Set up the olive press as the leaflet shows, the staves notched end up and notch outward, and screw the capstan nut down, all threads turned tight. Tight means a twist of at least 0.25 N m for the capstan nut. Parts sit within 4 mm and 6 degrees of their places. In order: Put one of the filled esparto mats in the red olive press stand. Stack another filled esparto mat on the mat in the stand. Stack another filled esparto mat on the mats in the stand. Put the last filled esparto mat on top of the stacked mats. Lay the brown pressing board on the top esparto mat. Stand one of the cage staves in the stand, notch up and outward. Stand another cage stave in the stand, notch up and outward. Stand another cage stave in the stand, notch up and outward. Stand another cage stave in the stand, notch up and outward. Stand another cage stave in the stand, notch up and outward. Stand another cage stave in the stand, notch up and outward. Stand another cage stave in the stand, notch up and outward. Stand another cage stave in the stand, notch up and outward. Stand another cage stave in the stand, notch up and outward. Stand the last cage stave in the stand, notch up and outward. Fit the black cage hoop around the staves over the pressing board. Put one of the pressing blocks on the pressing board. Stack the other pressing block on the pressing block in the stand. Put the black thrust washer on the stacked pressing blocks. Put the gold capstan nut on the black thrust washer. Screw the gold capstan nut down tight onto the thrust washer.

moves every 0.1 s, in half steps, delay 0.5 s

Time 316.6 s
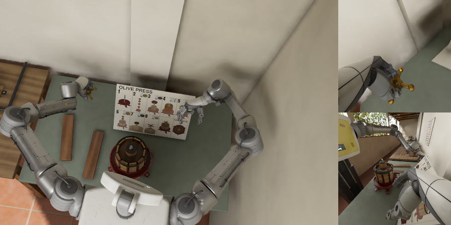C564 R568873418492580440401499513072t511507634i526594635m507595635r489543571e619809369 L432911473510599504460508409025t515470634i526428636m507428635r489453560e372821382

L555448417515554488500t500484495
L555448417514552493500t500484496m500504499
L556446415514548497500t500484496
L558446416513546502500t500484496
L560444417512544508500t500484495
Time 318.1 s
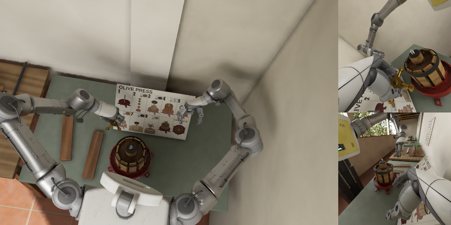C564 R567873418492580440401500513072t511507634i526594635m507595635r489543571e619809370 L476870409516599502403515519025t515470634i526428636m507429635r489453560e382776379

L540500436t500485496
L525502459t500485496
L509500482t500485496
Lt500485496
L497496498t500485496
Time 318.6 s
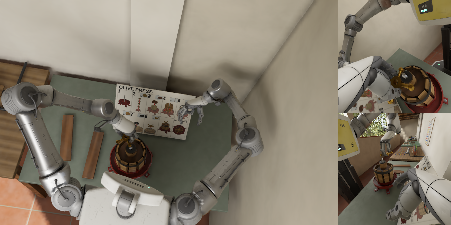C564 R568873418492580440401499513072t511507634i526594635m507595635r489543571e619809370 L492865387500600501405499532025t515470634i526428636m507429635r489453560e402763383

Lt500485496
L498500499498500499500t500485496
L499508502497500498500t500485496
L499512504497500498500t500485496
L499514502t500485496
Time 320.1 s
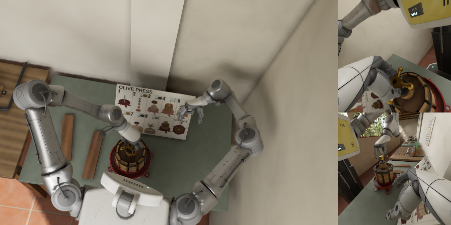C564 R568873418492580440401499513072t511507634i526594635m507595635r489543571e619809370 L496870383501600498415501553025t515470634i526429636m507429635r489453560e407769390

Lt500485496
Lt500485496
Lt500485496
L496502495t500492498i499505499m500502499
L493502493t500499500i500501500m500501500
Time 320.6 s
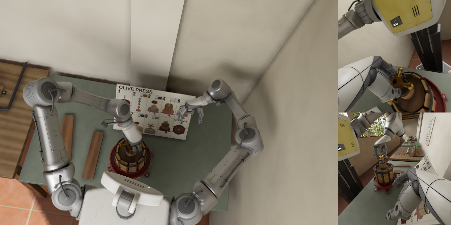C564 R568873418492580440401499513072t511507634i526594635m507595635r489543571e619809369 L496870383500600498434501575025t515470634i526429636m507429635r489453560e412771393

L491500492t500501500i500499500m500499500
L492498490
L493496493496502495500t500499500i500499500m500499500
L493494496489502491500t500499500i500499500m500498500
L491492499483500486500t500502500i500495500m500494500
L492492502482500483500t499506499i500491499m500491499r500502505
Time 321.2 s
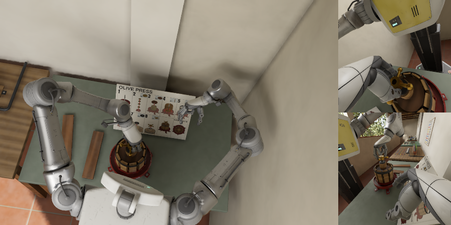C564 R568873418492580440401499513072t511507634i526594635m507595635r489543571e619809369 L496871383500600498433501575028t515473634i526428636m507428636r489453560e412772393

L494494501482500483500t498511499i500488499m500490500
L497494498484500485500t498512500i500488499m500489500r500501506
L498492496484500485500t498511500i500490500m500489500r500501506
L498492496483498486500t498510500i500491500m500489500r500501505
L497492498483498486500t498510500i500491500m500489500r500501504
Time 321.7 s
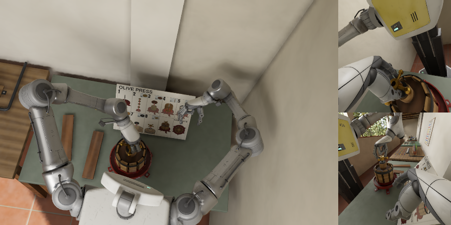C564 R568873418492580440401499513072t511507634i526594635m507595635r489543571e619809369 L495869382509599488435515574038t514476634i526421636m507422635r489454561e405779394

L497492498484500485500t499506500i500494500r500501502
L500492500482500483500
L505492503481500485500t500501500
L517492507486500488500
L534494503
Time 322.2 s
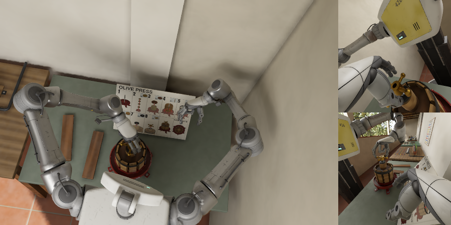C564 R568873418492580440401499513072t511507634i526594635m507595635r489543571e619809369 L495867381522594473437535570072t511493634i526404635m507405635r489456570e397789395

L548496493
L553498478
L548498460
L530498443t501496500
L503498437
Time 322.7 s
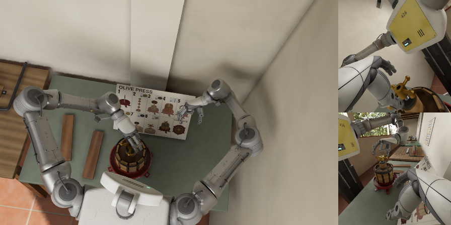C564 R567873418492580440401500513072t511507634i526594635m507595635r489543571e619809369 L499865382532587462442550565079t511497634i526401635m507401635r489457571e397798397

L476498438t501495500e478498490
L448502451t500498500
L433502475t500501500
L433502504t500502500
L444502530t499503500
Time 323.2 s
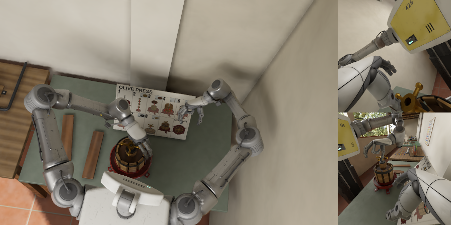C564 R568873418492580440401499513072t511507634i526594635m507595635r489543571e619809369 L509865372532587462442549565078t511496634i526401635m507401635r489457571e403799400

L464504551t499504500
L487504559t499506500
L513504557
L538502547t499507499
L553502525t499505499
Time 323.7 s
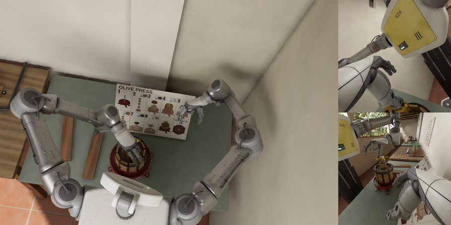C564 R567873418492580440401499513072t511507634i526594635m507595635r489543571e619809370 L495865369533587463442550565075t512492634i526401635m507401635r489457571e391797394

L562500498e554504526
L555498472
L540498450t500498500
L515498438t501497500
L488498435t501495501
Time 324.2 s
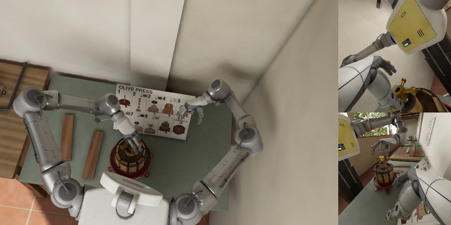C564 R567873418492580440401500513072t511507634i526594635m507595635r489543571e619809370 L500866382532587461442550564082t510500633i526401635m507401635r489457571e398799398

L461500443t501495501
L437504461
L429502491
L436502520t500501500
L455502542t500503499
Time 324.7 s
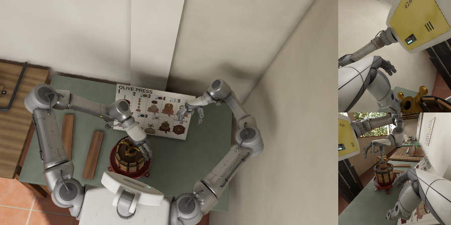C564 R568873418492580440401499513072t511507634i526594635m507595635r489543571e619808369 L509866370531587462443549566080t511497634i526401635m507401635r489457571e403799400

L477502557t499504499
L502504559t499506499e521502512
L527504554e542504523
L546500535t499505499e553508528
L559500513e552510527
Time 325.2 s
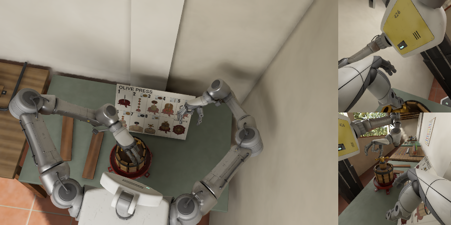C564 R567873418492580440401499513072t511507634i526594635m507595635r489543571e619809370 L494866370533587462443550565075t511493634i526401635m507401635r489457571e390798394

L559500484t500501500e549510523
L548498457e535510516
L526498443t500498501e514506507
L499498437t501496501e492502497
L472500441t501495501
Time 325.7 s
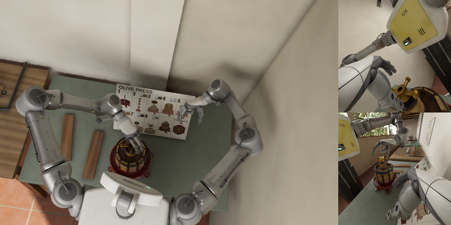C564 R567873418492580440401500513072t511507634i526594635m507595635r489543571e619809370 L502867382532587462442550564083t510500633i526401635m507401635r489457571e400799399

L447502450t501497500
L432502479
L431502507
L446502531
L466502552t499503499
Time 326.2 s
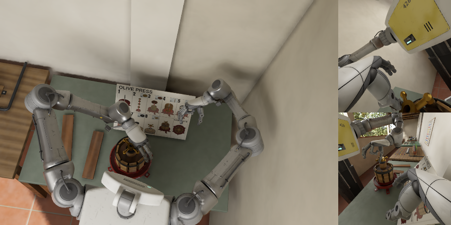C564 R568873418492580440401499513072t511507634i526594635m507595635r489543571e619809369 L508867369531587462443549566078t511495634i526401635m507401635r489457571e402799400

L493504558t499505499
L517504557t499508499
L540504545t499508500
L557500523t499505500
L561500495e553504525
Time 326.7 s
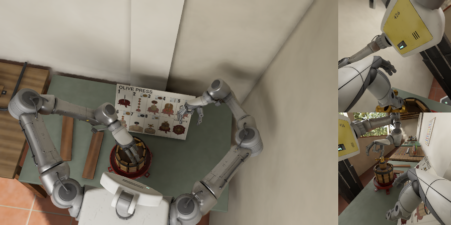C564 R568873418492580440401499513072t511507634i526594635m507595635r489543571e619809370 L493867372532587463442550565073t512491634i526401635m507401635r489457571e390798394

L554498469
L536498449t500498500
L511498436t501496500
L484498437t501495500
L457500442t501495501
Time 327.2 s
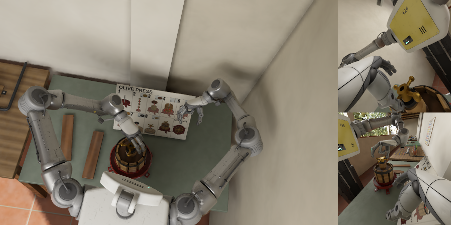C564 R567873418492580440401500513072t511507634i526594635m507595635r489543571e619809370 L504868381532587462442550564084t510501633i526401635m507401635r489457571e401800399

L437504468
L430504494
L438502521t500502500
L457502543
L481502554t499504499
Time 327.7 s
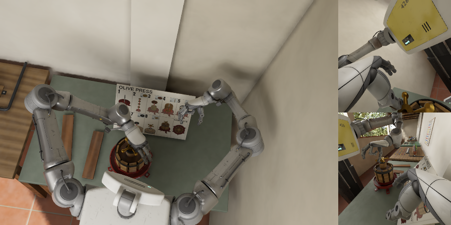C564 R568873418492580440401499513072t511507634i526594635m507595635r489543571e619809369 L506868367531587462443549566077t511494634i526401635m507401635r489457571e401799399

L506502559t499505499e524502514
L522502550t499506499e539502521
L528500533
L529498514
L525498502
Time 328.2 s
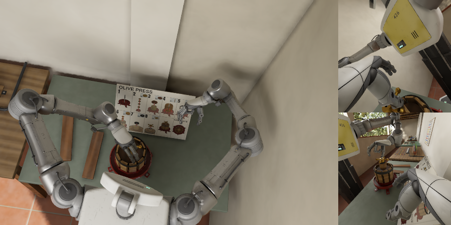C564 R568873418492580440401499513072t511507634i526594635m507595635r489543571e619809370 L493868374532587462442550565076t511493634i526401635m507401635r489457571e391799394

L519498496
L515498496t500499500
L509498497t500498500
L504498498t501496500
hold
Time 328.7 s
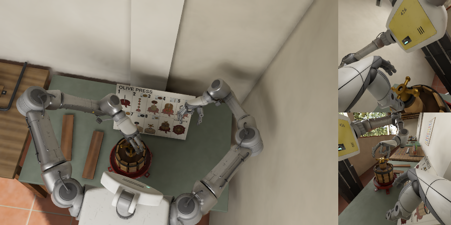C564 R568873418492580440401499513072t511507634i526594635m507595635r489543571e619809369 L500869382532587462442550564082t510500633i526401635m507401635r489457571e398799398

Lt501495500
Lt501494501
L505496496
L513496494t501493501
L518498491
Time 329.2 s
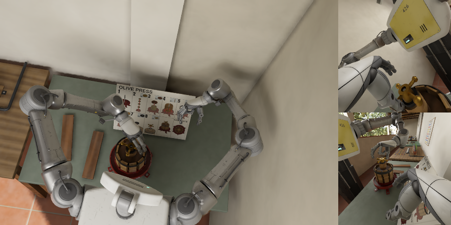C564 R567873418492580440401500513072t511507634i526594635m507595635r489543571e619809369 L502869382532587462442550564083t510500633i526401635m507401635r489457571e400800399

L519498489t501490501
L517496489t502489501
L511496491t502487501
Lt502485501
Lt503484501
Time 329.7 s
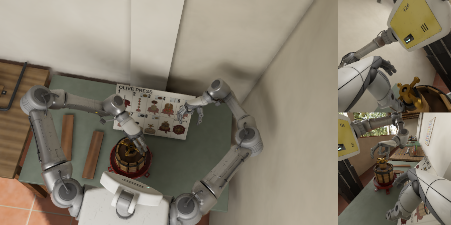C564 R567873418492580440401500513072t511507634i526594635m507595635r489543571e619809369 L503869381532587462442550564085t510502633i526401635m507401635r489457571e401800399

Lt503482501
L508496491t503481501
L512496489t503480501
L514496486t503479500
L514494486t504478500
L514494486t504477500
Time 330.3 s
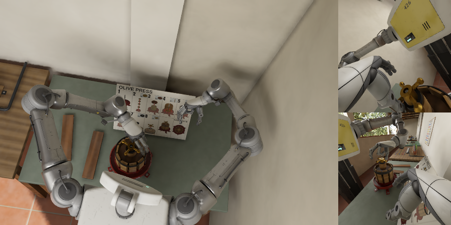C564 R567873418492580440401500513072t511507634i526594635m507595635r489543571e619809369 L504869381532587462441550564086t510503633i526401635m507401635r489457571e402800400

Lt504476500
L512494486t504475500
Lt504474500
hold
L508494488t504473500
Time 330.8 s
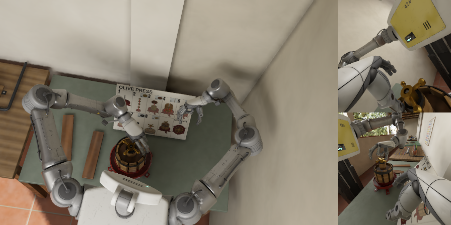C564 R567873419492580440401500513072t511507634i526594635m507595635r489543571e619808369 L505869380532587463441549564085t510502633i526401635m507401635r489457571e403800400

L500494493
L495484497t505472499
L491466499
L486448500t504474499
L481436499t504475499
L458450506t500502501
L423468519t497517501e450476467
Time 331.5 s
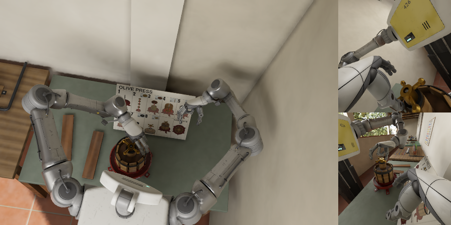C564 R568873418492580440401500513072t511507634i526594635m507595635r489543571e620808369 L504869381532587462442550564082t510500633i526401635m507401635r489457571e402800400

L395484524t497520501e437482458
L385488525t498514500
L397490521
L421492515
L450494507
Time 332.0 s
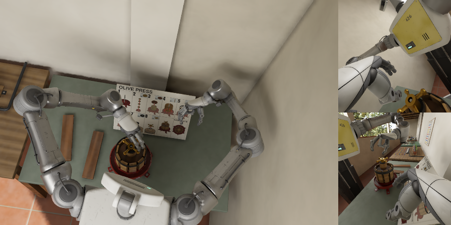C564 R568873418492580440401499513072t511507634i526594635m507595635r489543571e619809369 L495857383532587463442550565065t513482634i526401635m507401635r489457571e393792393

L479498503
hold
hold
hold
hold
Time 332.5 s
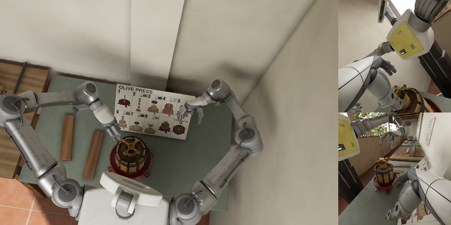C564 R567873418492580440401500513072t511507634i526594635m507595635r489543571e619809369 L471854388533587462442550564079t511496634i526401635m507401635r489457571e378790382

hold
L498498496
hold
hold
hold
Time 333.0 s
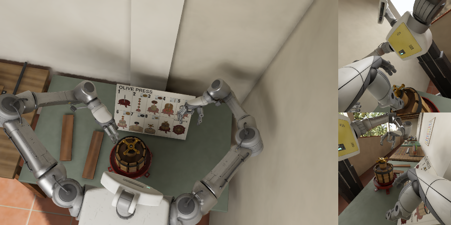C564 R568873418492580440401499513072t511507634i526594635m507595635r489543571e619809370 L471854389532587462442550565079t511496634i526401635m507401635r489457571e378790382

hold
hold
hold
hold
hold
